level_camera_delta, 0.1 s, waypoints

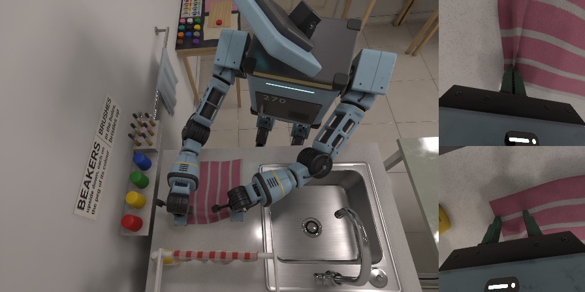R -270 1044 203, -15 99 -1, 1 1 100, 45. L -51 1051 217, -13 99 0, 0 0 100, 2. Base. Camera 1975, -10 89 45, 99 11 0

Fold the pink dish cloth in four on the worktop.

R499507500500501499500 L500503499500500500501 B500500500
